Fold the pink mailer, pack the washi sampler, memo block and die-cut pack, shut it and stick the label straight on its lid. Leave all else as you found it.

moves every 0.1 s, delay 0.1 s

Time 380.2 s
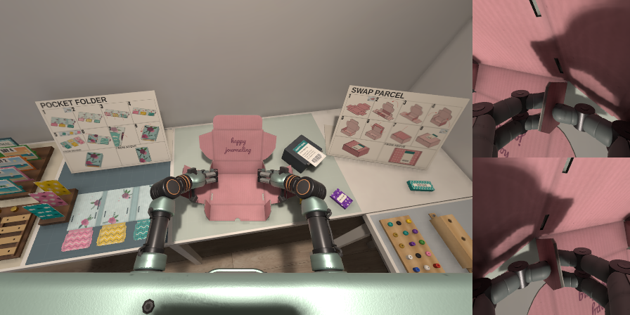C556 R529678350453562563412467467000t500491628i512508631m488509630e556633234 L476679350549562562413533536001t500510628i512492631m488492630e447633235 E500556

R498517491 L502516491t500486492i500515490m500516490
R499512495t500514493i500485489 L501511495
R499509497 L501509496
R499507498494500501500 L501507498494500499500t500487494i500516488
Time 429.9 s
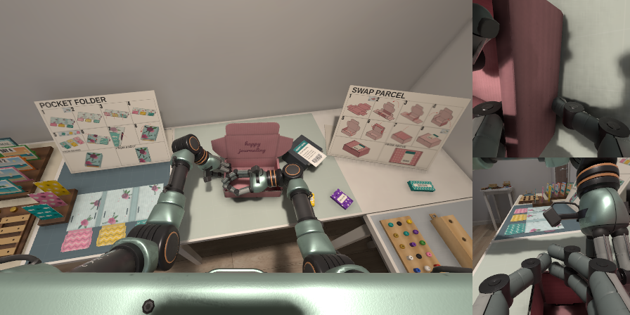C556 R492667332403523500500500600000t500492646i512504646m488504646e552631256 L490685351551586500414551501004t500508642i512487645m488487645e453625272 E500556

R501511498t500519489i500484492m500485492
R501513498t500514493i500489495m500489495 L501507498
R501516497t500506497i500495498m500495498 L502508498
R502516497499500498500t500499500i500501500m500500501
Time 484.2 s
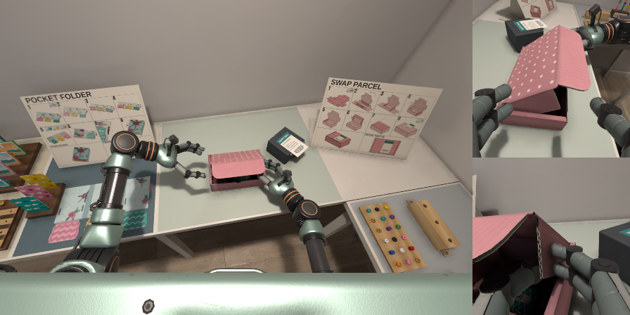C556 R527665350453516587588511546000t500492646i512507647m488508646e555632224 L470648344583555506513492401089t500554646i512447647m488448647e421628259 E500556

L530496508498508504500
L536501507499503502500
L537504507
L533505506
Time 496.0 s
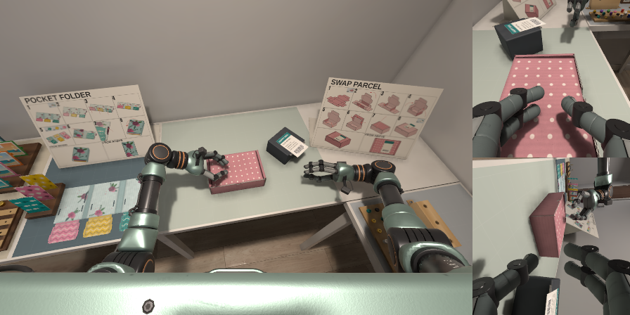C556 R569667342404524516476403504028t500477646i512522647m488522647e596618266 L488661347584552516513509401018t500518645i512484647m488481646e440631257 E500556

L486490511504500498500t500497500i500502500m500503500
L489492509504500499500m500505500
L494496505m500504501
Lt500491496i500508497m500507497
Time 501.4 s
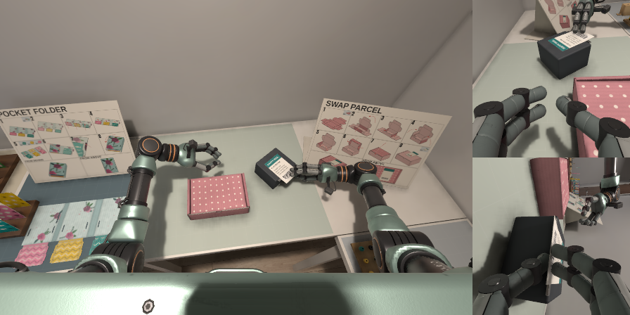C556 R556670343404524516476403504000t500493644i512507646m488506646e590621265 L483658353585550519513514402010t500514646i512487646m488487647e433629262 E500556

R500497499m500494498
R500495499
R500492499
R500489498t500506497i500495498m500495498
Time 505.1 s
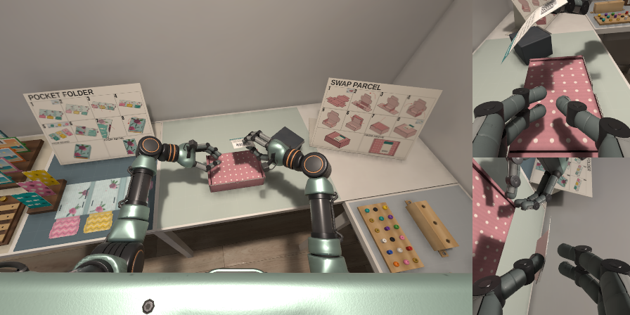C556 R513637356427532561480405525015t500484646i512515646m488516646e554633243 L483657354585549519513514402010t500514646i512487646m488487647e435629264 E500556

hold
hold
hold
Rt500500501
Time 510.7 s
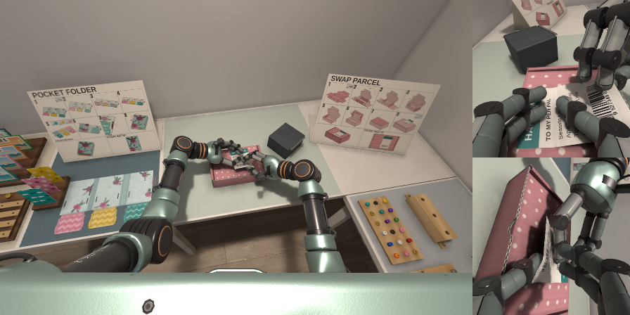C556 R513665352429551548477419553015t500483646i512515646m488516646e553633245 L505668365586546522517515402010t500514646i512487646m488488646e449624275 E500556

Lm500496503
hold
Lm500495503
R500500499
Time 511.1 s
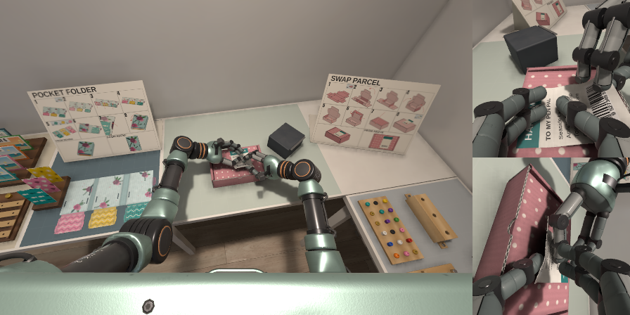C556 R513665352429551548477419553015t500484646i512515646m488516646e554633245 L504668365586546522517515402010t500514646i512487646m488488646e449624275 E500556

R501500497
R501500495 Lm500494502
R501500493t500500499
R502500490t500500499 Lm500493503
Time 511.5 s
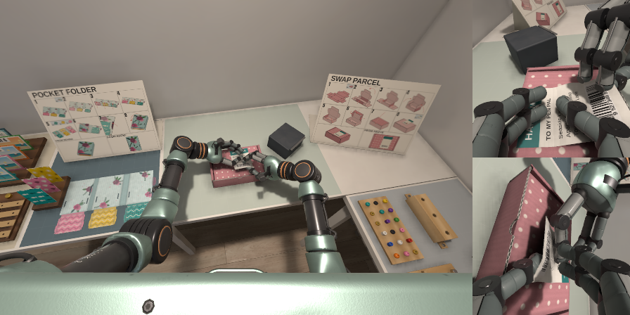C556 R513665352429551548477418553015t500483646i512515646m488516646e554633244 L505668365586546521516515402009t500514646i512487646m488489646e449624275 E500556

R503499487 Lm500492503
R503499486
R502499485 Lm500492503
R502499487
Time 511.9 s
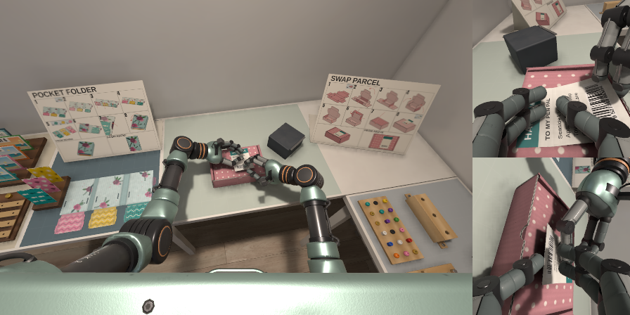C556 R513665347429551548477418553015t500483645i512515646m488516646e554633240 L504668365586546521516515402010t500514646i512487646m488487647e449624275 E500556

R501499493
hold
hold
hold
Lm500492503
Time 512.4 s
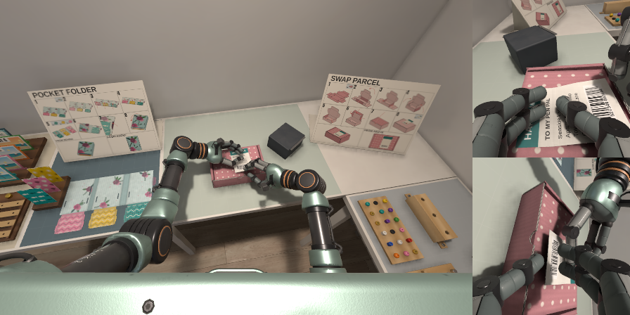C556 R514665344429551548477419553015t500483645i512515646m488516646e554633236 L504668365586546521516515402010t500514646i512487646m488487646e449624276 E500556

R504498500t500491500i500509500m500509500 L501502498
R510494499t500487500i500514500m500513500 L503495497
R517490498 L506490491499501500500
R523486497 L507490480m500499500
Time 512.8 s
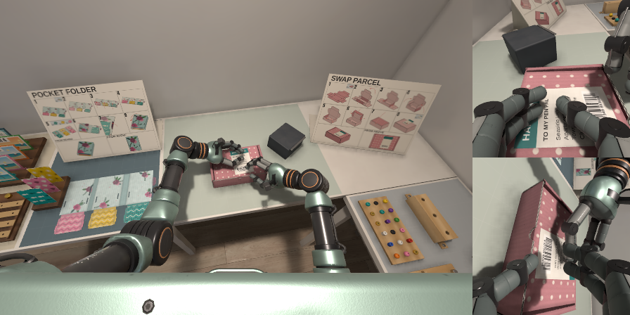C556 R517663343429551548477419554032t500474645i512524646m488524647e556633235 L505667364586547521516514402013t500514646i512487646m488481649e450624274 E500556

R523487499498500500500 L505498476m500505498
R520489503495500501500 L502509484m500506498
R515493509490500502500m500501500 L500512494m500505498
R509498511486500502500
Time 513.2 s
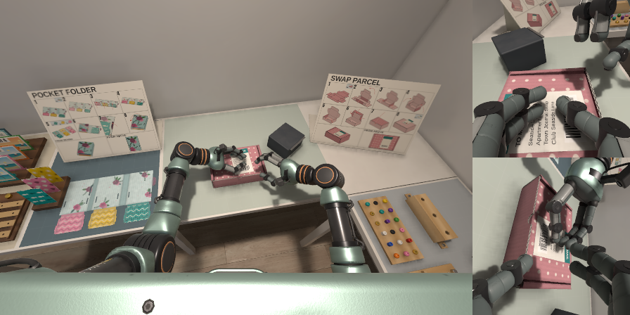C556 R525659344428553545478421557041t500470645i512529646m488529647e566633237 L507668357586547520516514402011t500514646i512487646m488485648e451627267 E500556

R505500512484500502500 L500500499
R503501512483500502500 L500493496m500501500
R502501513483500503500 L501490487500500499500
R502501513483500503500 L503492476500500497500
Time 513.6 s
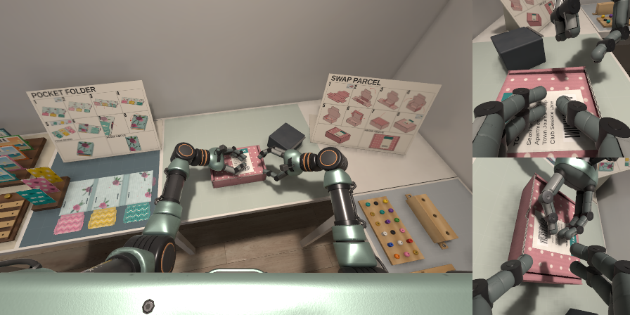C556 R528659348426559532481436574042t500470645i512529646m488529647e570632248 L507667356586546520516514402010t500514646i512487646m488487647e451628266 E500556

R502501513483500502500 L504501473
R501502513484500502500 L502509484500500500500
R500503514484500502500 L501511495
R500503514483500502500 L500507499
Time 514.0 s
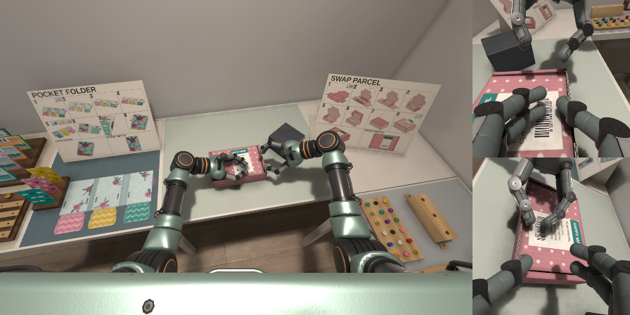C556 R528660354424562517483455588042t500470645i512529646m488529647e570628263 L508668348587545520516513402010t500514646i512487646m488487647e453630258 E500556

R499502512483500502500 L500499496500500499500t500508500i500492500m500491500
R497502510483500503500 L500493491500500498500t500516500i500484500m500480500
R493503508486500502500 L498489495500500499500m500478500
R488504507490500501500 L494492507500500504500m500487500
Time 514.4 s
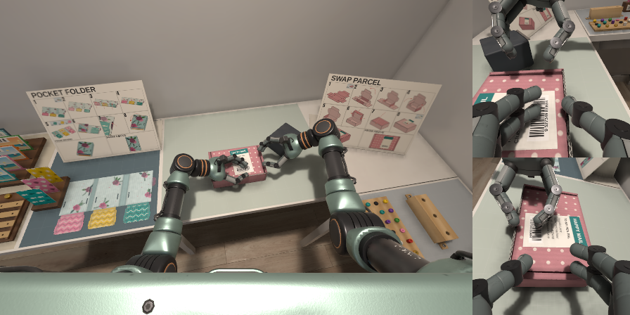C556 R528662359421561502484477596042t500470645i512529646m488529647e569622276 L508667346588543521516513402029t500524646i512478646m488477646e453630255 E500556

R483506504495500500500 L489497518501500507500m500497500
R479506501498500500500 L485499524501500506500m500502500
R480505497 L485499524501499504500m500503500
R482503496 L487498521501499503500
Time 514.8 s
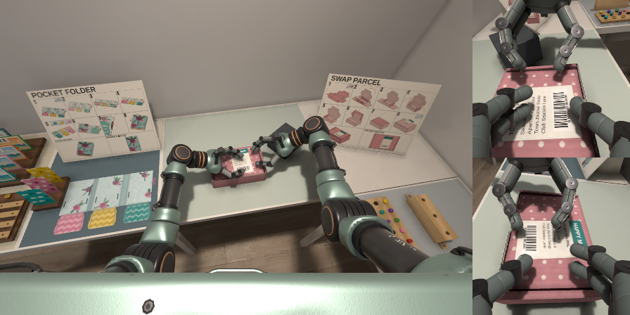C556 R521664360420561497484484597042t500470645i512529646m488529647e564618283 L504666354584550521515515402043t500530646i512471646m488469646e451629261 E500556

R486503496 L490498516
R488502497 L491499512501500502500
R493504497 L494502508
R497508498 L498506503501500501500
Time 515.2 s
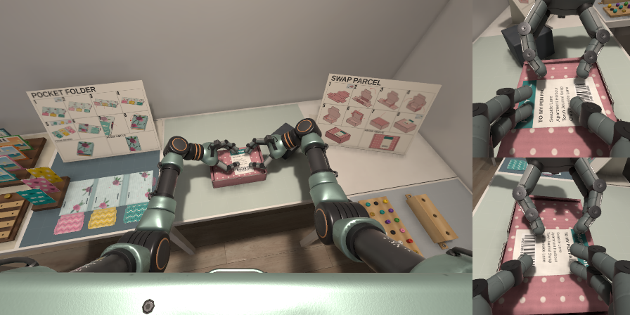C556 R515666359421561497484484597042t500470645i512529646m488529647e561619282 L500666361582552522515517403042t500530646i512471646m488471646e448627268 E500556

R499510498499500500500 L500508500500500500500
R500508500497500500500 L500507499497500500500
R500505499499500500500 L500504499499499500500
R500506498503500500500 L500504498503500501500
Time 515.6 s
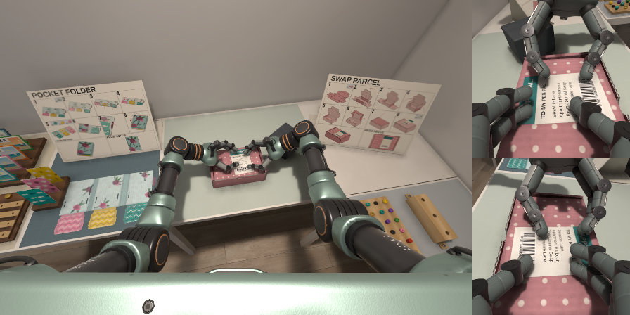C556 R514669360420560496484485598042t500470645i512529646m488529646e560619284 L499669362582552521515516402042t500530646i512471646m488471646e447626271 E500556

R501502498504500500500 L499501498504500501500
R501496499500500499500 L499495499500500501500
R500493504498501499500t500498501 L500493496498500500500
R498493511 L502493490
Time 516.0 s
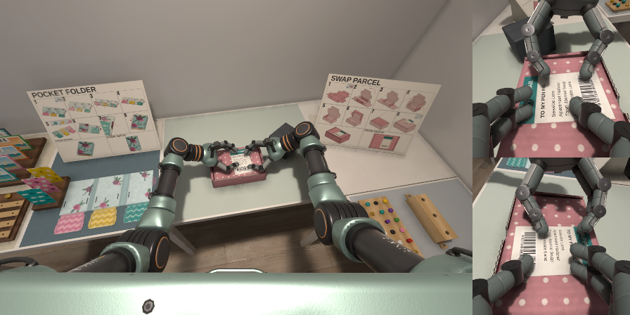C556 R515668360420561498484483597042t500471645i512529646m488529646e560619282 L499668362582552523516518403042t500530646i512471646m488471646e448627269 E500556

R497496514 L503497482
R497497516 L503498479
R497500512 L503501484
R499503506 L502505492
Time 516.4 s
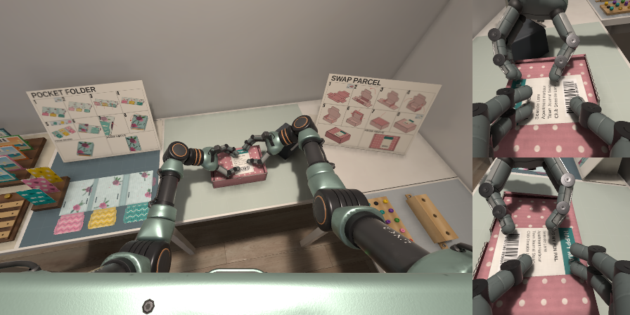C556 R514667366420560498485483597043t500469646i512529646m488529646e560615288 L500667355582552523516518403042t500530646i512471646m488471646e449629263 E500556

R500506501501500500500 L500507498501500500500
R500506499503500500500 L499506499503500501500
R500505498501500499500t500501500 L499504499501500500500
R500506499496500499500 L499504500496500500500
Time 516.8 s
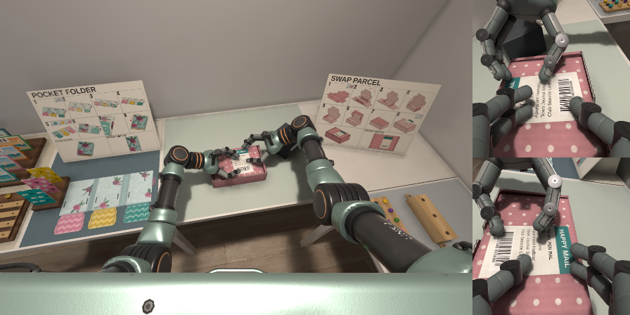C556 R513668367420560499485481597043t500469645i512529646m488529646e560612291 L501669354582552524516520403041t500529645i512471646m488471646e449630261 E500556

R500503501 L499501501495500500500
R500497500499500499500 L499495501498500500500t500502500
R501495498501500499500 L499494499501500501500t500501500
Rm500502501 L500494499
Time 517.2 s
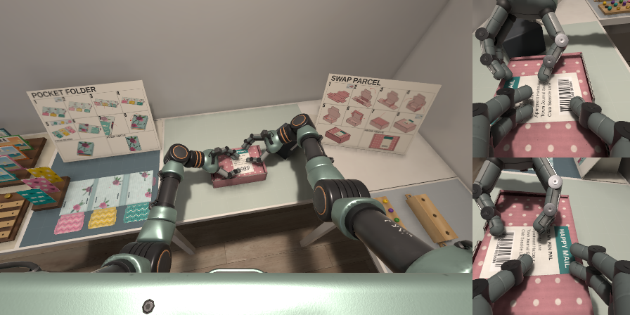C556 R513668367421561497484485598042t500470646i512529646m488528646e559611292 L501668354582552522516516403042t500530645i512471646m488471646e449629262 E500556

L501496498501500500500
hold
hold
hold
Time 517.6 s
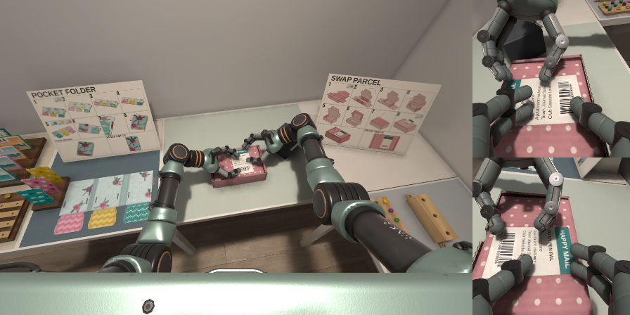C556 R513667367421561497484484597042t500470646i512529646m488530647e559612291 L501667354582552523516518403042t500530645i512471646m488471646e449629261 E500556

R502486498t500496500i500504500m500504500 L495488498t500504500i500496500m500495500
R506475495t500487500i500512500m500512500 L488476495499500500500t500513500i500487500m500487500
R519471489499500501500t500486500i500513500m500513500 L474472488497500500500t500513500i500487500m500486500
R533475483496500501500 L462476482495500500500
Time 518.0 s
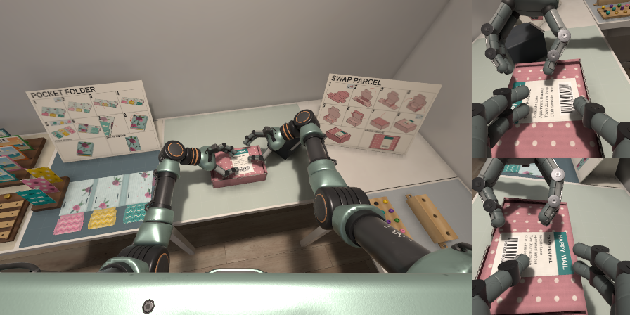C556 R515661365421561497484484597055t500463646i512535647m488535647e560614288 L497661353582553522516517403055t500537646i512464647m488465647e448630260 E500556

R542478482494500501500 L455478480494500501500m500495500
R542479482493500501500 L455479481494500501500
R540480483494500501500 L455480481494500500500
R538481483495500501500 L457481482494500500500
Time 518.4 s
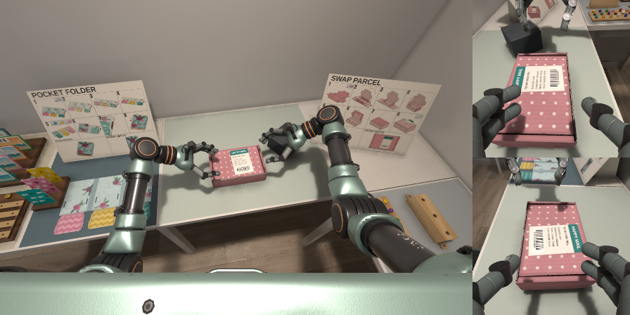C556 R532652359420559493485492599069t500456646i512542646m488542647e570617284 L479653346581556518516509402069t500544645i512458646m488457647e433631256 E500556

R533483485495499501500 L462482483494501500500
R527486488496499501500 L470485486496501500500
R521489491497500501500 L477489490497500500500
R515492493497500501500 L483492493498500500500
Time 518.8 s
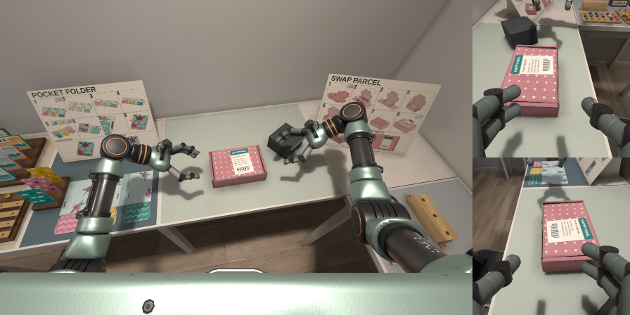C556 R545646353419558489485498599070t500456646i512542646m488543647e581617281 L464646340581557514516502401069t500544645i512458646m488457647e415628253 E500556

R508495496 L491495495
L497498497499500500500
hold
hold
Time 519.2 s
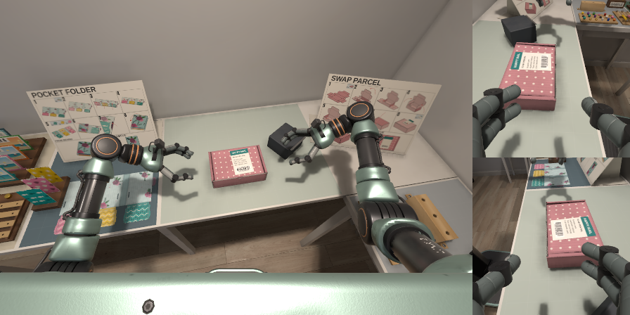C556 R548644352419557488485500599070t500456646i512542646m488543647e584616280 L461645338581557513516500401069t500544645i512458646m488457647e409626252 E500556

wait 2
R500499498
hold
R500499498
hold
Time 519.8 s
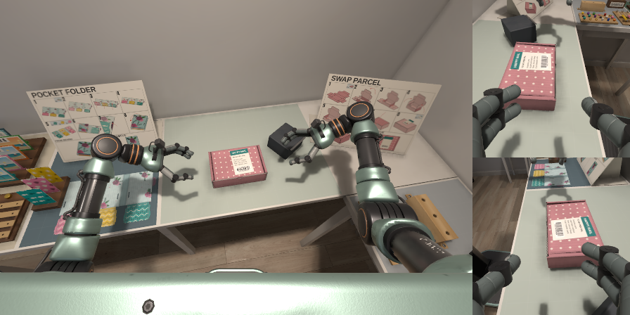C556 R548644352419557488485500599070t500456646i512542646m488543647e584616280 L461645338581557513516500401069t500544645i512458646m488457647e410626252 E500556

hold
hold
hold
hold
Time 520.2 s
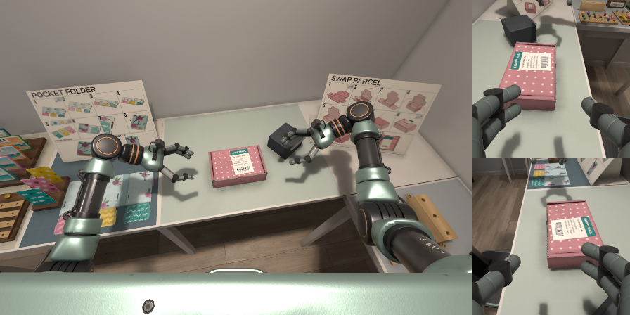C556 R548644352419557488485500599070t500456646i512542646m488543647e584616280 L461645338581557513516500401069t500544645i512458646m488457647e410626252 E500556

hold
hold
hold
hold
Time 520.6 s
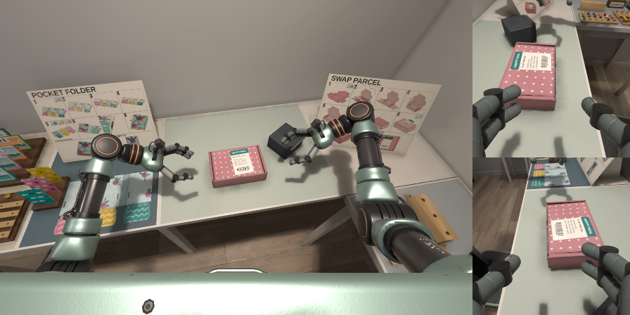C556 R548644352419557488485500599070t500456646i512542646m488543647e584616280 L461645338581557513516500401069t500544645i512458646m488457647e410626252 E500556

done
